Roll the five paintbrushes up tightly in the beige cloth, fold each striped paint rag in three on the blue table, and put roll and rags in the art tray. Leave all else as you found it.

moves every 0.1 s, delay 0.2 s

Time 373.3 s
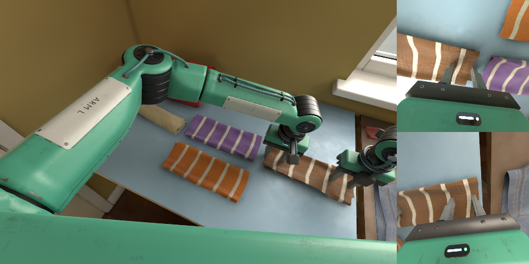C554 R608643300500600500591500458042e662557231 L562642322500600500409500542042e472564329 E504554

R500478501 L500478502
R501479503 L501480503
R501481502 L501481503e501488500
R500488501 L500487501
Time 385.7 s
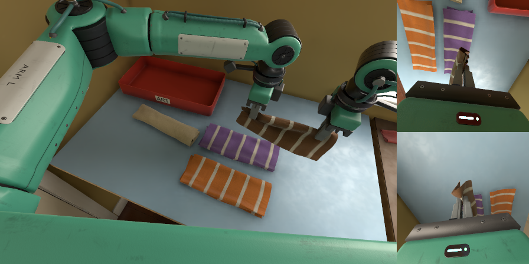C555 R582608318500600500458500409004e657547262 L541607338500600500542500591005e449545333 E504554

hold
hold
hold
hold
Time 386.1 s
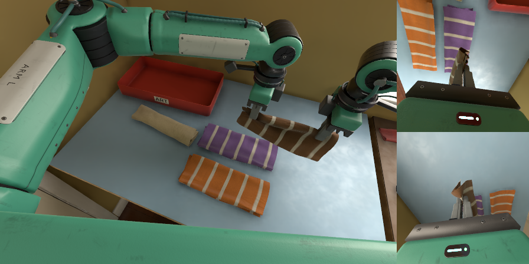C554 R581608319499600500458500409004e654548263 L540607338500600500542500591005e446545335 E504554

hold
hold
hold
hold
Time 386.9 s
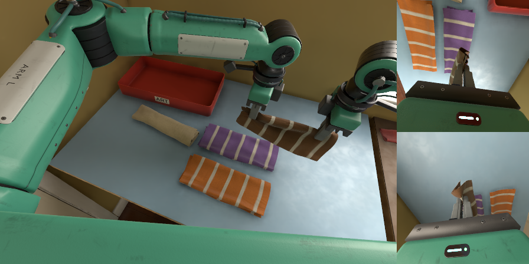C554 R581608319500600500458500409004e654547264 L539607339500600500542500591005e446545335 E504554

R476497513500499500500 L475497512
R473497515500499500500 L473497513500499500500
R470497517 L470497514500499500500
R468497518500499500500e477494534 L467497516500498500500e470497498
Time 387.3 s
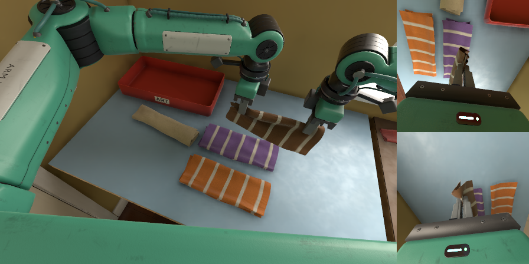C554 R573607324500600500459500409004e650546274 L531606343500600500541500591005e438545335 E504554

R465497519501498500500e475493534 L464498517
R463497519e472496535 L462498518500498500500
R462498520501499500500e469497535 L461498518
R460499521500499500500e466498535 L460498519500499500500
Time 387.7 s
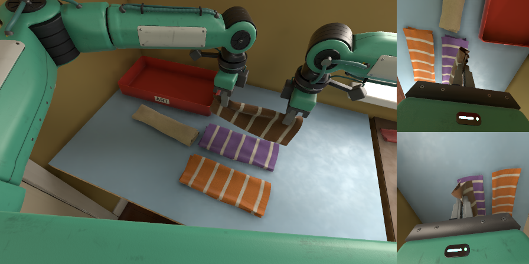C554 R560607332500600500461500408004e641543288 L518605350500600500539500592005e426544334 E504554

R459499522500498500500e465498533 L458499520500499500500
R457499522 L457500520500498501500
R457499522500499501500 L456500520
R457500521500499501500 L456501520500499501500
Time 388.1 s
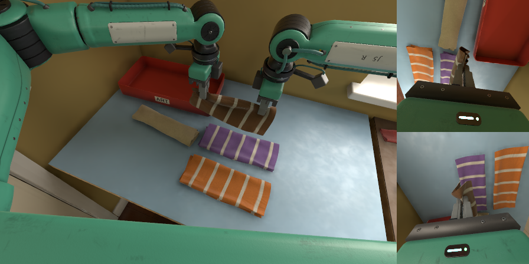C554 R542606342501600500463500407004e623542305 L499605359500600500537500593005e409545330 E504554

R457502521500499501500 L456501520499499500500
R457502521499499500500 L456502519499498501500e475503490
R458503520499499501500 L457503519499498501500e479502491
R459503519499499501500 L459503518498499501500e481502491
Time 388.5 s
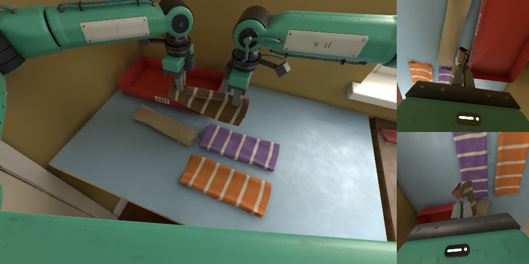C554 R524607352500600498465498407004e606543316 L481606368500600498535502594005e397547326 E504554

R462504518499499501500 L462504517e485505493
R464504518498499501500 L464504517498499501500e488505494
R465507517498499502500 L465507516498499502500e492505496
R466510516497500502500 L465510516497500502500e494505497
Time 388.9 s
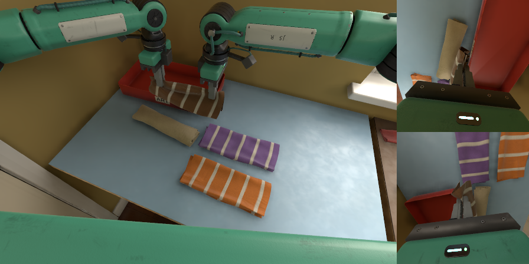C554 R508609360499600496466495406004e589546323 L464608375499600496534504594005e389548322 E504554

R471513514497500502500 L471513514497500502500
R477515512497500502500 L477515512496500502500
R488518509496500502500 L487517509496500502500
R496517508496500502500 L496517508496500502500
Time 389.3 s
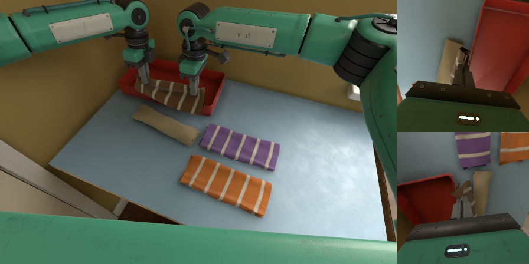C554 R495613366497600491466491406004e578549325 L452612381497600492534509594005e387549321 E504554

R501516507497500502500 L501515507497500502500
R503514507497500502500 L503514507497500502500
R504510509 L504510509497499501500
R505505511498500501500 L506506511498500501500
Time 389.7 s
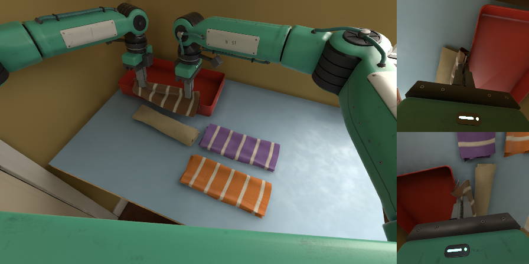C555 R492621370495599486467485407004e572555326 L449619385494599486533515593005e391553323 E504554

R506504513498500501500 L506504512498500501500
R507507513498500501500 L507506513
R507510513 L506509513499500501500
R506512512 L506512512
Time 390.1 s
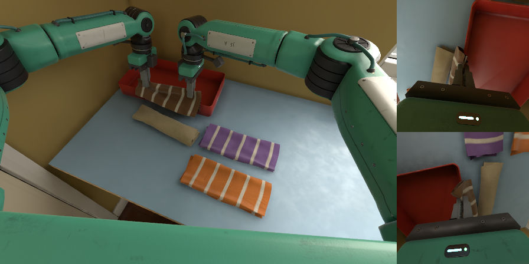C554 R494625376493598481467480408004e568559326 L451623391493598481533520592005e400557327 E504554

R506515512 L506515511
R506517512 L506518511501500500500
R506518512502500499500 L506518512502500500500e520509505
R506516513503500499500 L507517513503500499500
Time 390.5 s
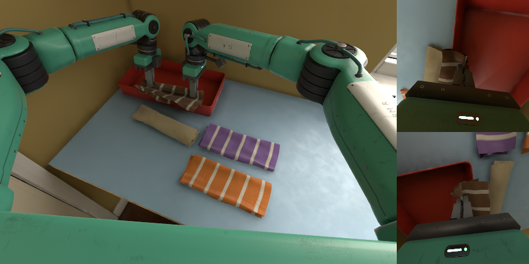C555 R496630380493598481467479408004e566562326 L453628395492598480533521592005e405559329 E504554

R507513515505500498500 L507513515505500498500
R508510517507500498500 L508510517507500497500
R508507517508500497500 L508506518508500497500
R509505518508500497500 L508505517508500497500
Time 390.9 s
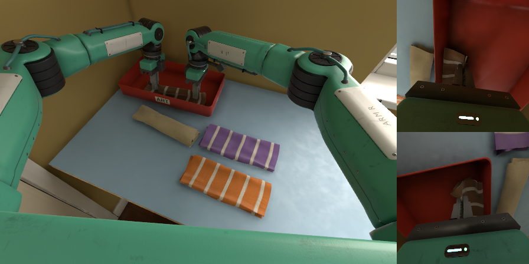C555 R498637387494599484467483407004e562566326 L455636401494599484533517593005e411563331 E504554

R508504517507500497500 L508504516507500497500
R508503516506500498500 L507504516506500498500
R507502513505500499500 L507503514505500499500
R506501512504500499500 L506502512504500499500
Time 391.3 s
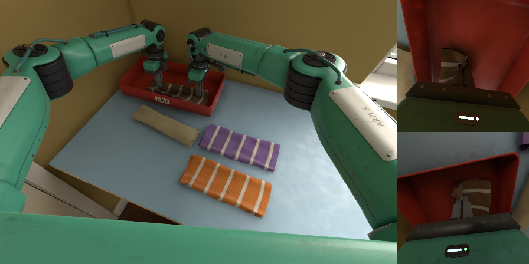C555 R501640394498600495467495406004e559566326 L458639409498600494534506594005e415566332 E504554

R504500506 L503500506
R501500501501500499500
R501499499 L501499499501499500500
hold
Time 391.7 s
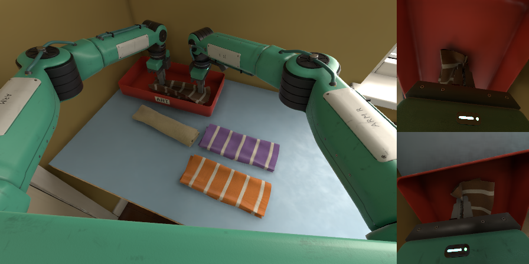C555 R503642399500600500467500406004e557566326 L460640415500600499534501594005e419567332 E504554

hold
L500499498
hold
R502499498
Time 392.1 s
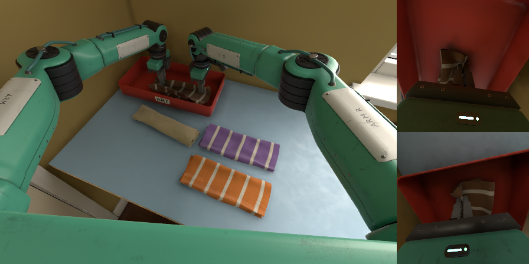C555 R503642400501600500467500406004e557566326 L460640415500600500533500594005e419567332 E504554

hold
R502499498
hold
hold
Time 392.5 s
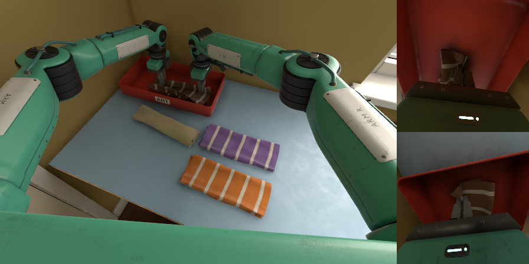C555 R504642399501600500467500406004e557566326 L460640415500600500533500594005e418567332 E504554

R502499501500499500500 L501500499
R502499503
R502499504500498500500 L501501499
R503500504 L500501499
R503501504501498500500 L501502499
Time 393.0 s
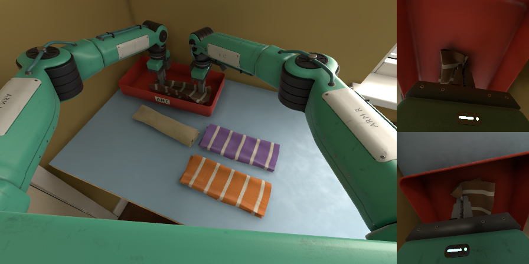C555 R504642400501600500467500405004e556567326 L460641415500600500533500594005e419567332 E504554

R502502503 L501501499500499500500
R502503502 L500501499
R502504501 L500502499
R502502500
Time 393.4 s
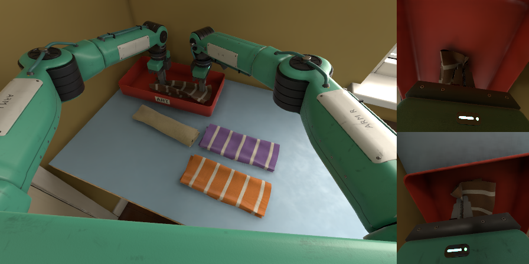C554 R505642403501600500470500405004e554568325 L460641415500600500533500595005e420568332 E504554

hold
hold
R502501500502501500510 L501501501502500499510
R502501502503502499513 L502501502504500498513
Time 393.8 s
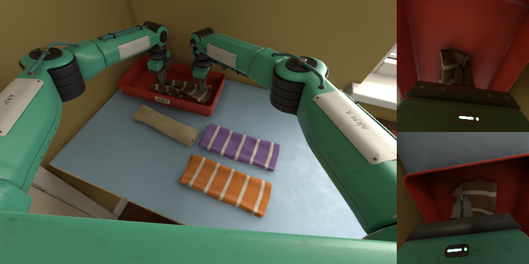C554 R505643404500600500470500405004e552568325 L460641415500600500532500595005e420568333 E504554

R503501503 L502501503
R502501502501501499507 L502501503501500500519
R503501502 L502501503
R503501502501500500506 L502501502500500500509
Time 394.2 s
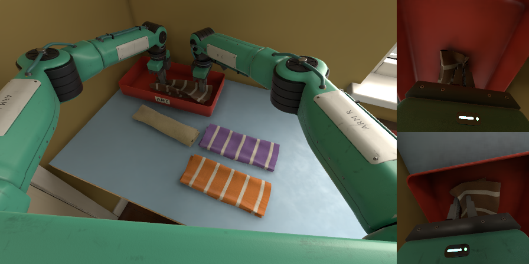C554 R506643405501600503468503405024e553568326 L461641417502600503532497595011e418568333 E504554

R503501502 L502501503
R502501502500500500506 L502501503501500500506
R503501502 L502501503
R503501502500500500507 L502501502501500500507
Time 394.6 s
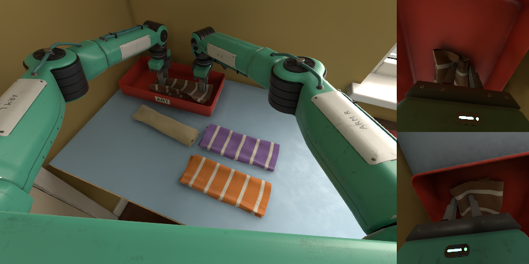C554 R506643406501600503468504405036e551568325 L461641418501600503532497595036e421568333 E504554

R503501502 L502501503
R502500502501500500506 L502501503500500500506
R502500502 L502501503
R502501502 L502500502
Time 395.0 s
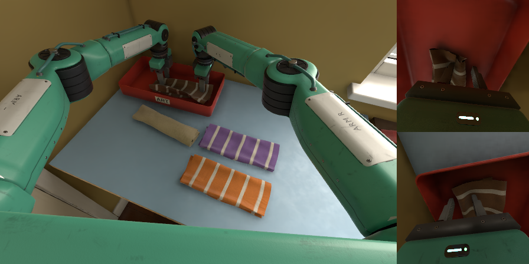C554 R507643408501600503468503405050e548569325 L462641419501600503532497595050e424569333 E504554

L502500501
hold
hold
hold
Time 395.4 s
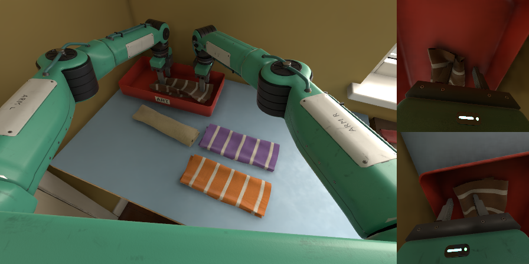C554 R507643409501600503468503405050e545569324 L462641421501600503532497595050e427569334 E504554

R501495498 L500496499501500500494
R501489498 L500491499
R501482497 L500485498501500499496
R500479494 L500481497e498490502
R500478491 L500480496500500500500
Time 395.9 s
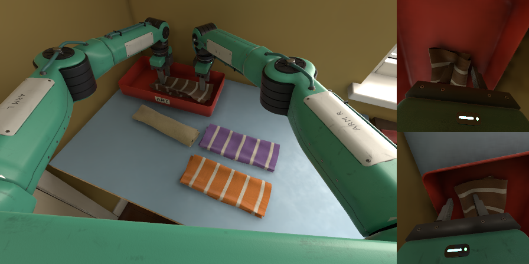C555 R507641409501600503468503405050e546568324 L462639420501600503532497595040e426568333 E504554

R498478489 L501480496
R498479489 L499481495
R497481488 L498483495
R497484488 L499484496
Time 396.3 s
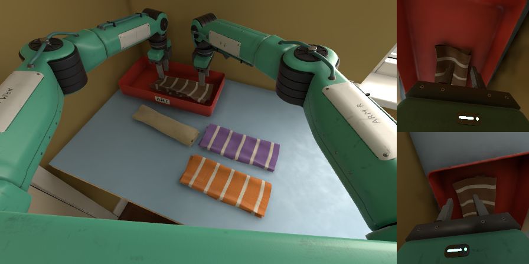C555 R506632406501600504468504405050e554562326 L462631419501600503532497595040e423563333 E504554

R498487490 L500487496
R499493494 L500492497
R500497497
hold
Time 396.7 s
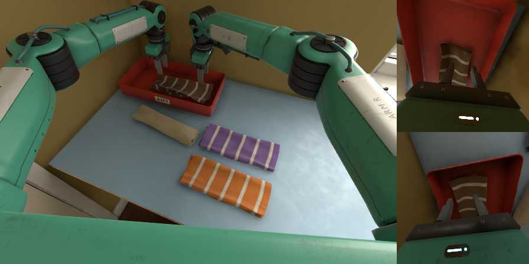C555 R505626402501600504468504405050e560558326 L462626418501600503532497595040e419560333 E504554

hold
R501499498
R501499498500500499500
L501499498
R501499499500500500500 L502499497
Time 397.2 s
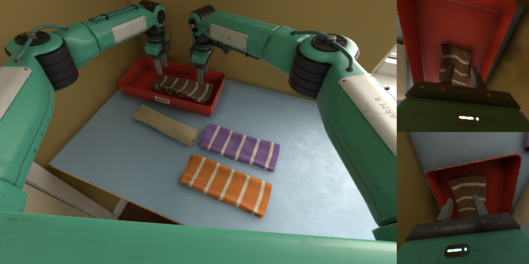C555 R505626402502600503468504405050e560557326 L462626418502600503532497595040e419560333 E504554

hold
R501499498
hold
hold
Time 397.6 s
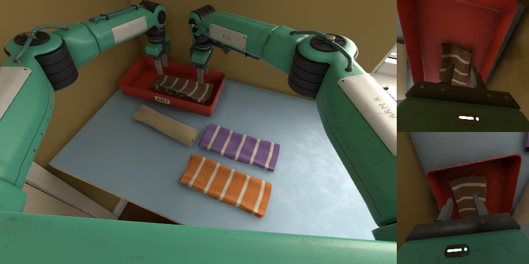C555 R505626402502600503468504405050e559558326 L462626418502600503532497595040e419560333 E504554

R506497492 L505497492
R511496486 L511495486
R515495481499501500500 L515494481
R516495478499501501503 L517494478499501501504e497493499
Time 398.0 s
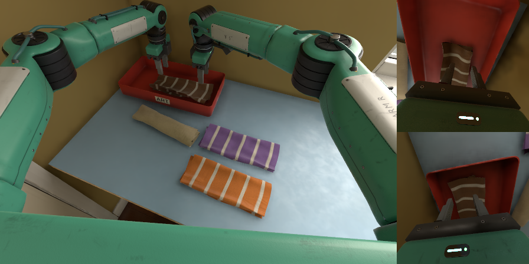C555 R507625400502600503468504405050e565556326 L464625415502600503532497595040e417559332 E504554

R518495476 L517494476
R520494474 L520494475
R522494472499500500500 L521495472499500500500
R523493471498501500500 L522493471499501500504
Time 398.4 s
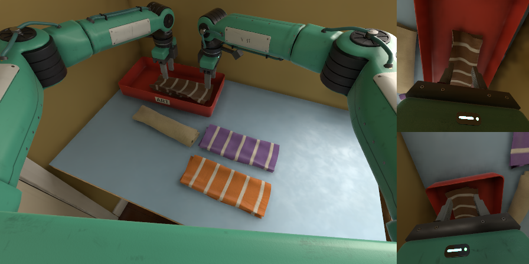C555 R513624392501600503467503406053e576555326 L470624408501600502533498594044e414557332 E504554

R524494469 L523493470
R525494467499501500503 L524494468499500500503
R526495466e535493487 L525495467499500500500e503495502
R526496466499500501500e534493486 L526496467499501500500
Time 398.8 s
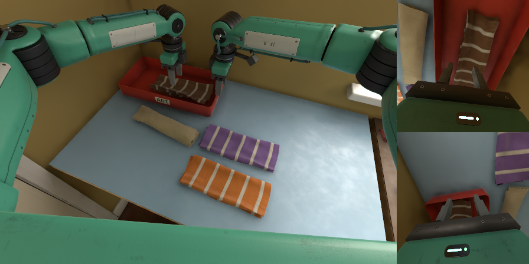C555 R522622380501600502466502406053e591552322 L479622396500600502534498594051e411556331 E504554

R526497466498500501500 L526497466
R527499466 L526499466499501500504
R526501466499501500500 L525501466
R525503467499501500503 L525502467499500500503
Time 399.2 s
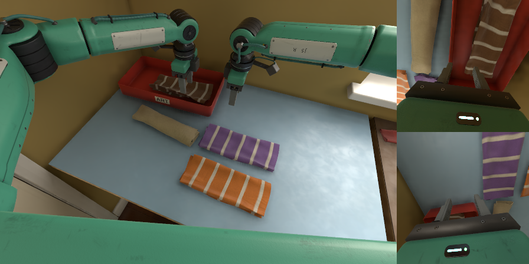C554 R533620366500600501466501406056e607548316 L490620383500600501535499594055e412553332 E504554

R524505468 L524504468499500500500
R524507469 L523506469499501500500
R523509470499501500500 L522508471499501500500e515504504
R521511472498501500500 L521509472e516504504
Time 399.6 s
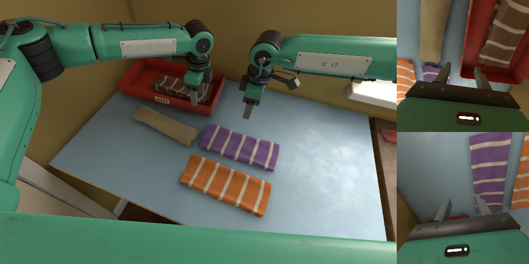C554 R543622353500600500465500406059e620548308 L500622369500600500535500594058e415554333 E504554

R519513474 L519511474499500501500e515504503
R517514476 L518512475499501500500
R516513479 L516511478499501500500
R514513480499501500500 L514511480
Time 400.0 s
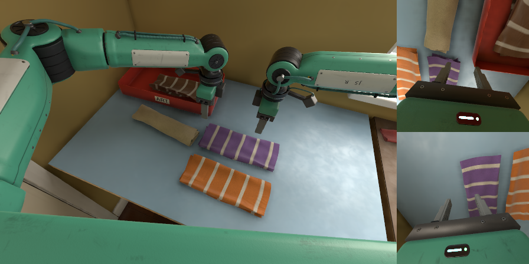C554 R553627341499600499464498407059e632551298 L510626357499600498536502593058e422555334 E504554

R512512482 L512510483
R510510486 L511508485499501500500
R506505491 L506505490
hold
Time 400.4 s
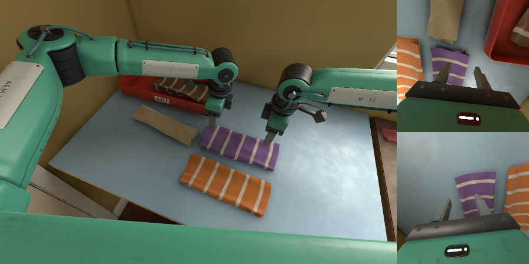C554 R558632334499600498463498407059e637554293 L516631350499600497537503593058e426558335 E504554

hold
hold
hold
hold
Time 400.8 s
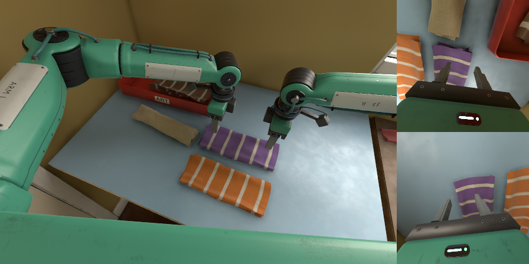C554 R559633333499600498463498407059e638554292 L516632349499600497537503593058e427559335 E504554

R498499500 L498499500
hold
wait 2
R499507499e498502503 L499507499
R499516498e497504505 L499516499
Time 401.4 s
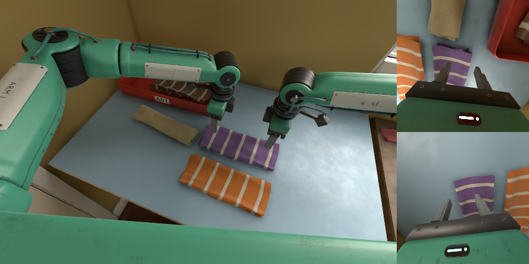C554 R559633333499600498463498407059e638554292 L516632350499600497537503593058e427559335 E504554

R499520498 L499521499
R499518499 L499519499
R499513499 L499513499
R499508498 L499508500
